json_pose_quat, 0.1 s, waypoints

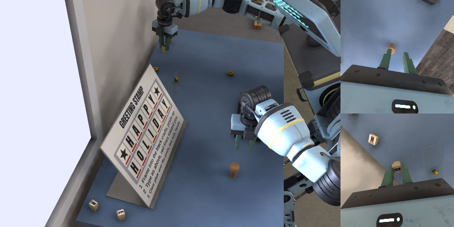R 661 -350 86, 0 0 -100, -79 61 0, 21. L 397 297 131, 0 -1 -100, -99 12 0, 32. Base. Camera 670 1083 1033, -2 -72 -69, -100 1 2
{"right": {"position": [0.661, -0.350, 0.086], "rotation": [0.002, -0.443, 0.897, -0.001], "gripper": 0.021}, "left": {"position": [0.397, 0.297, 0.131], "rotation": [0.005, 0.663, -0.749, 0.002], "gripper": 0.032}, "base": [0.000, 0.000, 0.000]}

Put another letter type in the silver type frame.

{"right": {"position": [0.611, -0.301, 0.091], "rotation": [0.000, -0.647, 0.763, 0.001], "gripper": 0.010}, "left": {"position": [0.397, 0.296, 0.130], "rotation": [0.002, 0.661, -0.750, -0.003]}, "base": [0.000, -0.001, 0.001]}
